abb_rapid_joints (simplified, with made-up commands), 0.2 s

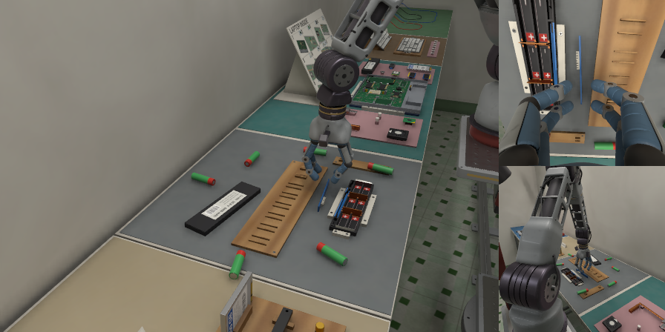R joints -40 35 115 -1 31 35, 665 317 55, 0 -1 -100, 100 9 0, 27, tips 18 -21 146, 18 22 146, -18 22 146, -18 -22 146. Torso joints 408. Base. Camera 459 1222 583, 36 -80 -49, -91 -41 0
MoveAbsJ [-39.8,34.8,115.0,-0.5,30.5,35.0], v10, fine, tool0;
g_MoveTo 26.7;
Set_thumb [18.4,-21.0,146.2];
Set_index [18.4,21.7,146.3];
Set_middle [-18.4,22.1,146.2];
Set_ring [-18.4,-21.9,146.2];
Set_torso [408.3];
Set_base [0.0,0.0,0.0];

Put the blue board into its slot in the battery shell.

MoveAbsJ [-39.1,36.0,116.1,-0.6,28.3,34.5], v100, fine, tool0;
g_MoveTo 19.8;
Set_thumb [18.4,-17.1,146.2];
Set_index [18.4,17.7,146.3];
Set_middle [-18.4,18.3,146.2];
Set_ring [-18.4,-18.1,146.2];
Set_base [0.0,0.1,0.0];
